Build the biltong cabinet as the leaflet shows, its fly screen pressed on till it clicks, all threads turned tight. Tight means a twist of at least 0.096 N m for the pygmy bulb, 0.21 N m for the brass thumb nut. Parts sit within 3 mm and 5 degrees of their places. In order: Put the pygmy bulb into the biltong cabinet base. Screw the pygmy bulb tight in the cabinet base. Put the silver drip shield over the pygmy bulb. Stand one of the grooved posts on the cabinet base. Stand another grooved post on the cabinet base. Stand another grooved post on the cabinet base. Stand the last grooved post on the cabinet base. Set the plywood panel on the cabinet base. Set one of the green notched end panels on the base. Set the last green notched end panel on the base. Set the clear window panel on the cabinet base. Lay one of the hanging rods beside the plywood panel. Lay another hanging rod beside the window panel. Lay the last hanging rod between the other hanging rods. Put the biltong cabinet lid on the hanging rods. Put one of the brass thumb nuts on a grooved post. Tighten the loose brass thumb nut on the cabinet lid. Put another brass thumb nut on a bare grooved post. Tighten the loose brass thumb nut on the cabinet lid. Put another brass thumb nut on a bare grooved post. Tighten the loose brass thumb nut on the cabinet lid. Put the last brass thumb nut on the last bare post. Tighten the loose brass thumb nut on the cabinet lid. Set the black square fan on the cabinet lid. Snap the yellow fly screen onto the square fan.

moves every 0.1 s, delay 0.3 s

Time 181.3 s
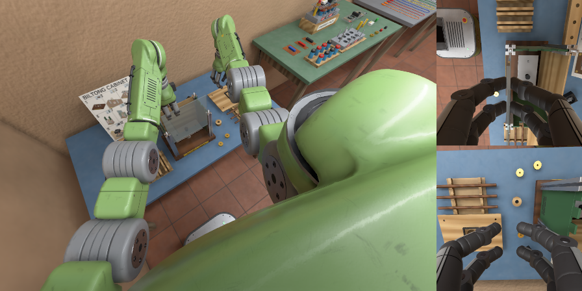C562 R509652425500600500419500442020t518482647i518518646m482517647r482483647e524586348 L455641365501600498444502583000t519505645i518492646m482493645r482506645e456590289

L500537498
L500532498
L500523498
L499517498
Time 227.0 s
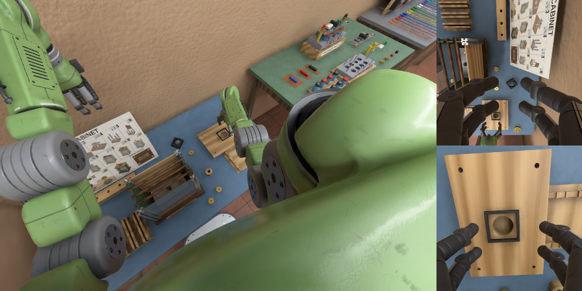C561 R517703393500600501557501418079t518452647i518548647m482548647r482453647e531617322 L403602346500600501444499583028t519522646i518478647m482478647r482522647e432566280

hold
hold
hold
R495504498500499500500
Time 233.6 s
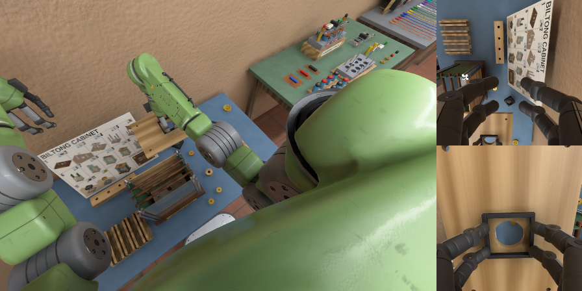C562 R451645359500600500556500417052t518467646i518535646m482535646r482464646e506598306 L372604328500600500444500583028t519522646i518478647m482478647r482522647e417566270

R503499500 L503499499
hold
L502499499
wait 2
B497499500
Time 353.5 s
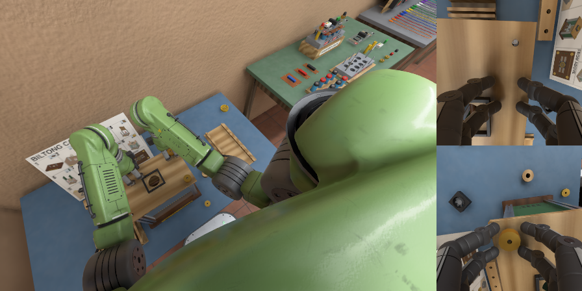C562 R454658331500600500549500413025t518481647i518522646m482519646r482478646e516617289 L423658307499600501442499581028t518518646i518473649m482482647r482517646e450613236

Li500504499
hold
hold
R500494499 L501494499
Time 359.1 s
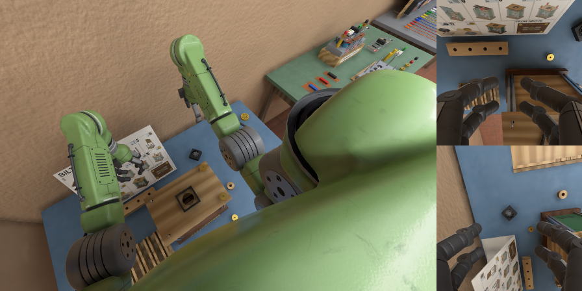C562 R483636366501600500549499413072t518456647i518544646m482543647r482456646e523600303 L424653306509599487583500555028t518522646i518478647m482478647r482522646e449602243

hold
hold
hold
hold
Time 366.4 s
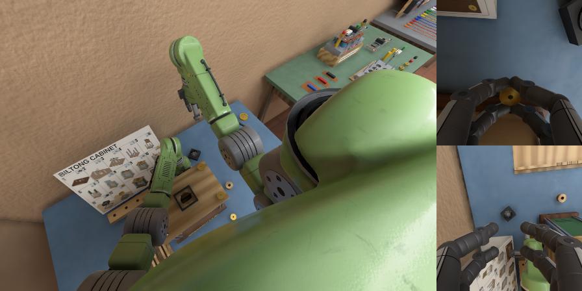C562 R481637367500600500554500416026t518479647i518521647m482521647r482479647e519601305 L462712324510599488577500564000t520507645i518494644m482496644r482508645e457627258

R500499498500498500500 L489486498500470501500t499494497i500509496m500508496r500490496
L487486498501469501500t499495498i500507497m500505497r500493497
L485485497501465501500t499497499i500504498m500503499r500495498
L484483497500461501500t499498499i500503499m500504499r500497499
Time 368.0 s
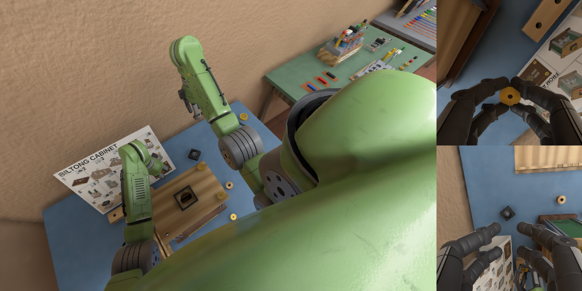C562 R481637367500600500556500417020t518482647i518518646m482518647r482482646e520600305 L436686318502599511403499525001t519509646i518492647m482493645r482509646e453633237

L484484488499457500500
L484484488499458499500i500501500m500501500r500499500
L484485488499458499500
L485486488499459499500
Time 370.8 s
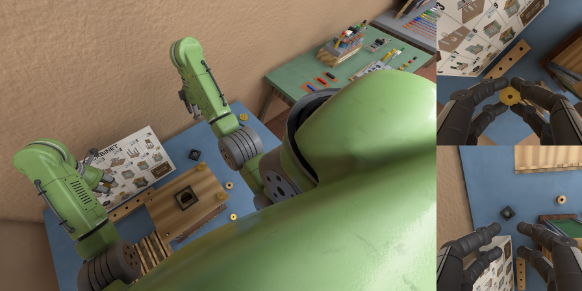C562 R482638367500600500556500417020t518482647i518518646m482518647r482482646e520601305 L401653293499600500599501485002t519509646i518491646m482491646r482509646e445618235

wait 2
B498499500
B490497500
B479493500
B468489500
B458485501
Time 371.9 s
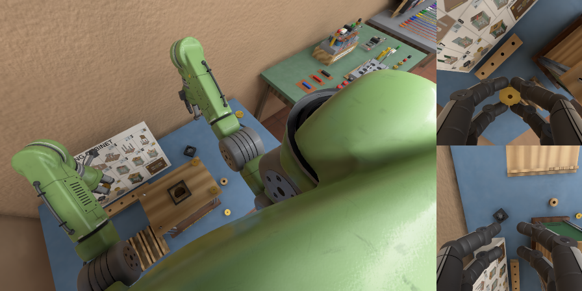C562 R483638365501600499556499417020t518482647i518518646m482518647r482482646e522601303 L402654291500600500599500485002t519509646i518491646m482491646r482509646e448617232

B437479501
B439480501
B443481501
B449482500
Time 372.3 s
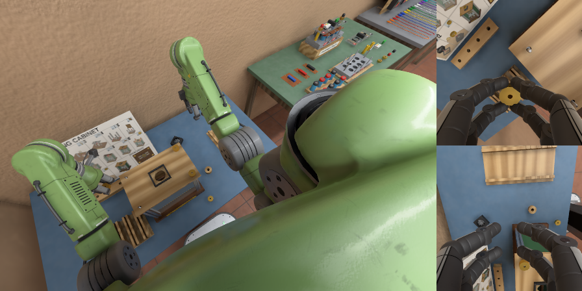C562 R482637367500600500556500417020t518482647i518518646m482518647r482482646e520601305 L401653293499600500599501485002t519509646i518491646m482491646r482509646e445618235

B456485500
B465488500
B476492500
B487495500
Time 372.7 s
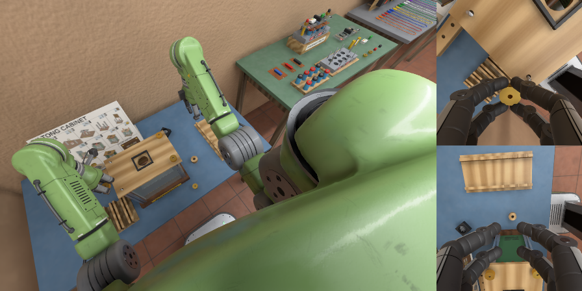C561 R481637367500600500556500417020t518482647i518518646m482518647r482482646e519601306 L400653293499600500599501485002t519509646i518491646m482491646r482509646e444618236

hold
hold
hold
hold
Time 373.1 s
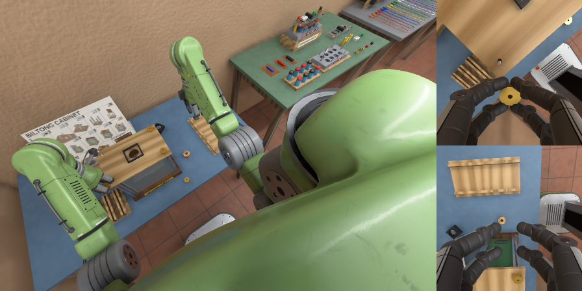C561 R481637367500600500556500417020t518482647i518518647m482518647r482482646e518601307 L400653293499600500599501485002t519509646i518491646m482491646r482509646e443618236

hold
hold
hold
hold
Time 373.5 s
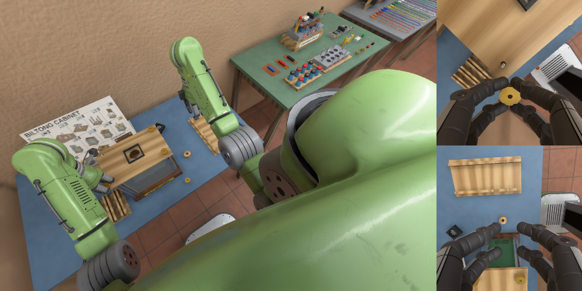C562 R482638367500600499556499417020t518482647i518518647m482518647r482482646e521601304 L401654292500600500599500485002t519509646i518491646m482491646r482509646e446617234

hold
hold
R495500495 L496501496
R489501488 L494504493500499500500
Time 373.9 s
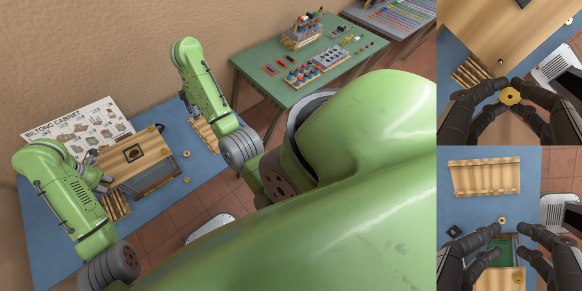C562 R481637367500600500556500417020t518482647i518518647m482518647r482482646e519601305 L401653293499600500599501485002t519509646i518491646m482491646r482509646e444618235

R480505480 L494506492
R472510474e492505490 L495505494500499500500
R464514469e489505488 L496502496
R459515466500499500500e487504489
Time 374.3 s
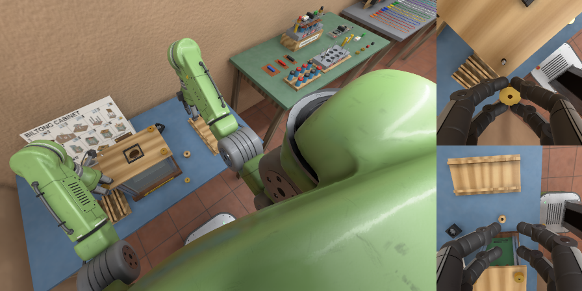C562 R479638364500600500556499417020t518482647i518518647m482518647r482482646e519601304 L399654291500600500599500485002t519509646i518491646m482491646r482509646e445618234

R457516465e485506489
R457516464 L501499500
R457516463
R459516464500499501500
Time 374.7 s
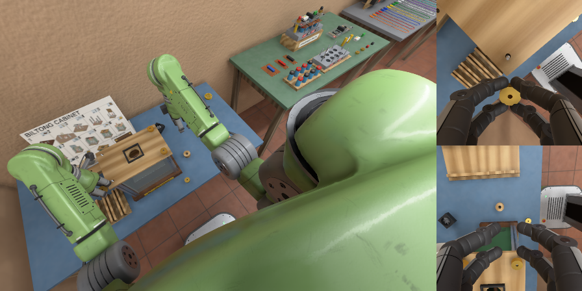C562 R465643353501600500557499418020t518482647i518518647m482518647r482482646e515603299 L398656290500600500599500486002t519509646i518491646m482491646r482509646e444619234

R462516467
R467515472
R473512477
R479509482
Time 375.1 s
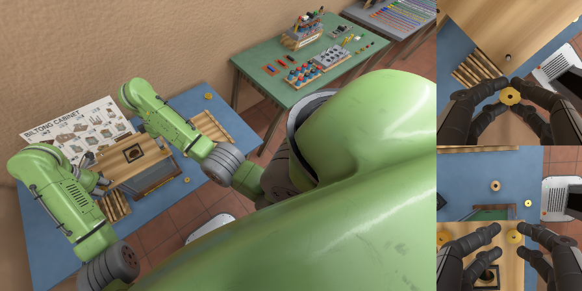C562 R446650337501600500557499418020t518482647i518518647m482518647r482482646e507607295 L398655290500600500599500486002t519509646i518491646m482491646r482509646e444619234

R487506488
R493503493
R497501497
hold
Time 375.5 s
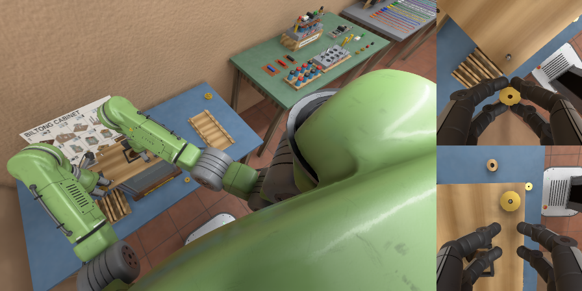C562 R434656327501600500558499418020t518482647i518518647m482518647r482482646e501610293 L398655290500600500599500486002t519509646i518491646m482491646r482509646e445619234

hold
R502499500
hold
hold
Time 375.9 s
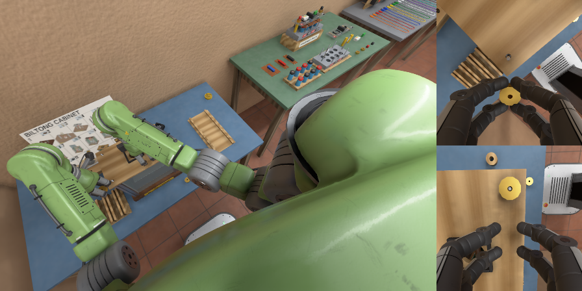C562 R431657325501600500558499418020t518482647i518518647m482518647r482482646e499611293 L398655290500600500599500486002t519509646i518491646m482491646r482509646e444619234

R502500500 L502500499
R503501500 L503502499
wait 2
L501499500
hold
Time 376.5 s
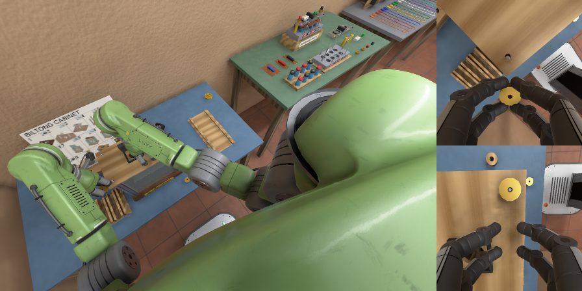C562 R432657325500600500558499418020t518482647i518518647m482518647r482482646e500611293 L398656290500600500599500486002t519509646i518491646m482491646r482509646e445619234

R501500500 L501499501
R501501500 L501499506
R501502499 L502500513
R501503499 L502501520
R501504500 L502501523
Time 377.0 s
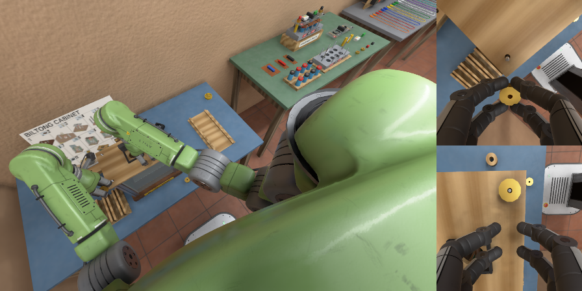C562 R432658326500600500558499418020t518482647i518518647m482518647r482482646e500611293 L398656290500600500599500486002t519509646i518491646m482491646r482509646e445619234

R501505500 L501501519
R501506499 L501502512
R501506499 L501504505
R501505499 L502506500
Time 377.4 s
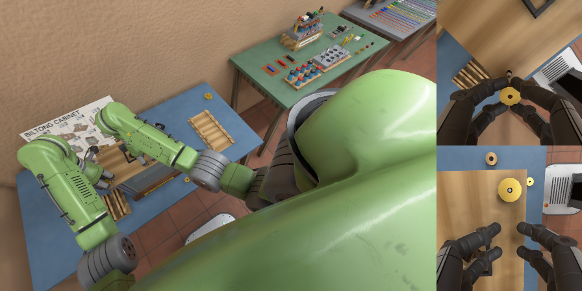C562 R432659326500600500558500418020t518482647i518518647m482518647r482482646e500612293 L398657298500600499599500486002t519509646i518491646m482491646r482509646e442620240

R501503499 L502506499
R501503499 L501506499501500500500
R501504499 L501506500
R500506500 L501506500
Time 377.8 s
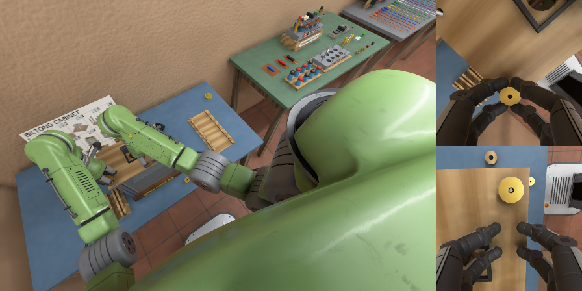C562 R432662325500600500558499418020t518482647i518518647m482518647r482482646e500613292 L398659301500600499599500486002t519509646i518491646m482491646r482509646e441621242

R500508500
R501510499t500499500 L501502499
R501511499
hold
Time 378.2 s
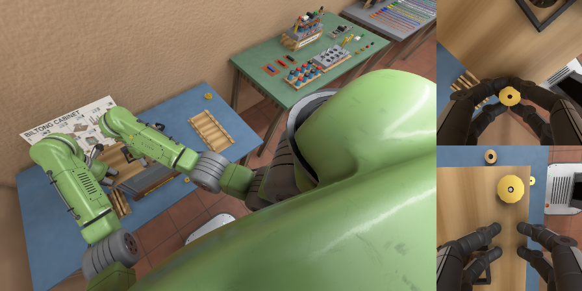C562 R431663326500600500558500418019t518483647i518518646m482518647r482482646e500614293 L398662302500600500599500486002t519509646i518491646m482491646r482509646e441623242

hold
Rt500498501r500499501 L500500500
Rm500499501 L501500500500503500500
L501500500500522500500
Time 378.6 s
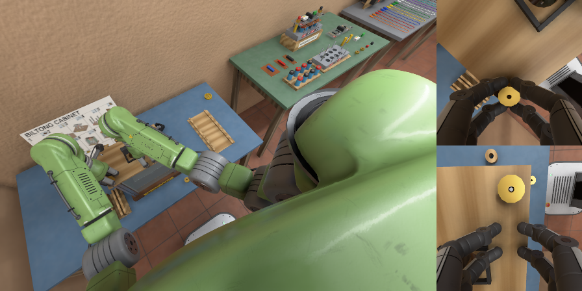C561 R430663326500600500558500418020t518483646i518518646m482519646r482482646e498614294 L397662302499600500599501486002t519508646i518490647m482491646r482509646e440623242

Ri500499501 L500500500499543500500
Rt500497501 L500500500499553500500e502488498
L500500500500555500500r500501500
Rr500498501 L500500500500555500500
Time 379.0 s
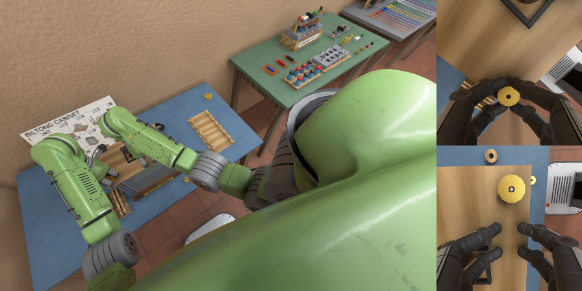C561 R430663326500600500558500418020t519483646i518518646m482519646r482483646e498614294 L398662302499600501594501465003t519508646i518490647m482491646r482509646e440623242

Rt500497501i500499501 L499500500500555500500
Rm500499501 L500500500499555500500
Rt500496501 L500500500499555500500
Ri500499502r500498502 L500500500499556500500m500502499e501488498
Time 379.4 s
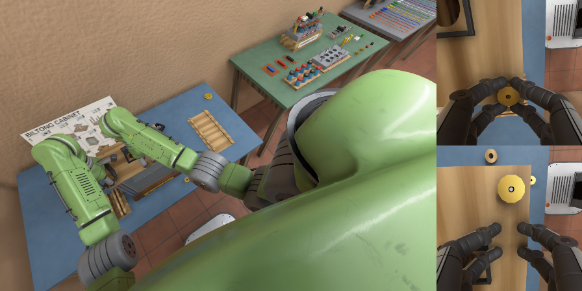C561 R430664326500600500558500418020t519483646i518518646m482518646r482482646e498614294 L398662302499600500540501408003t519508646i518490647m482491646r482509646e441619241

L500500500500555500500r500499500
L500500500500555500500
Rt500499501m500498501 L500500500499555500500i500502499
Rr500497501 L500500500499555500500
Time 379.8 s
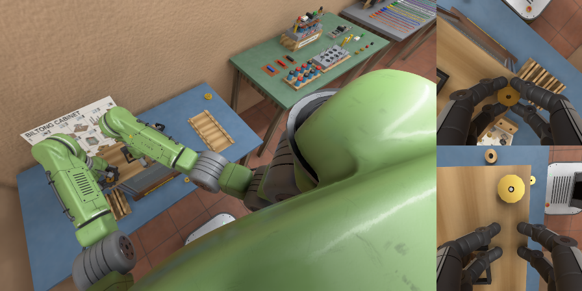C561 R430664326500600500558500418021t519481646i518518647m482518647r482483646e498614294 L398662302499600500461500408003t519508646i518490647m482491646r482510646e441615240

L500500500500555500500m500501500
Rt499500500 L500500500500555500500r500499500
Rt499501500r500497501 L500500500499552500500
Ri500500501 L500500500499533500500
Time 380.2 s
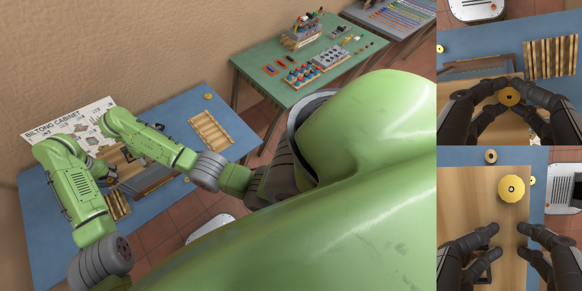C561 R430664326500600500558500418022t519480647i518518647m482518647r482483647e498614294 L398662302499600500406499465002t519509646i518491646m482492646r482510646e442612240

Rt500501500i500500501m500499500r500497501 L499500500500512500500
Rt500501500i500501500
Rt500502500i500500499r500496501
Ri500500499 L500500500500503500500m500499500
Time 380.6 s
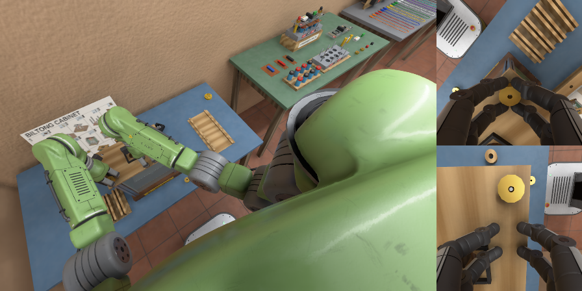C561 R430664326500600500558500418021t518480647i518518647m482518647r482482647e498614294 L398662302499600500403499524002t519509646i518491646m482492646r482510647e442609240

R502511499i500499500m500498500r500496501 L500500500500520500500e500501501
Rt500501500 L500500500499539500500
Re502504499 L499500500499548500500r500499500e499502501
Rr500496501 L500500500500550500500
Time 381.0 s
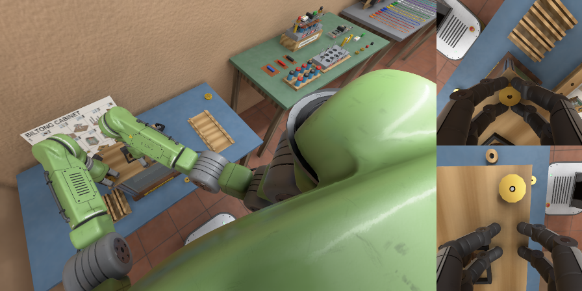C561 R430664326500600500558500419020t518482647i518518646m482519647r482483647e498614293 L398662302499600500404499529002t519509646i518491646m482492646r482510647e442609239

Ri500501500 L500499500500550500500
Rt501501500m500497500r500496501 L500500500500551500500
Rr500496501 L500500500500551500500
L500500500500547500500
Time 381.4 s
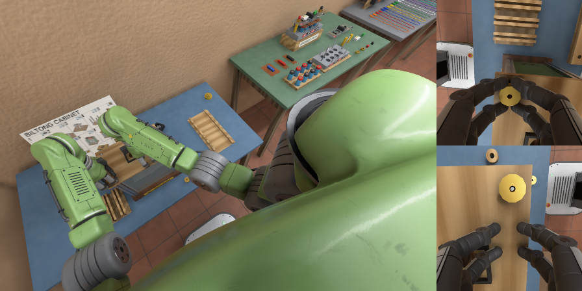C561 R430663326499600500558501419020t518482647i518518646m482519647r482482647e499614293 L398661302499600500445499583002t519509646i518491646m482492646r482510647e442608240

L500503500499530500500t500502500i500498500m500498500r500501499
Rt500501500i500501501 L500506500t500506500i500494500m500493500r500505499
L500504500t500509500i500492500m500491501r500507500
L500500500500496500500i500493501m500491501r500507501
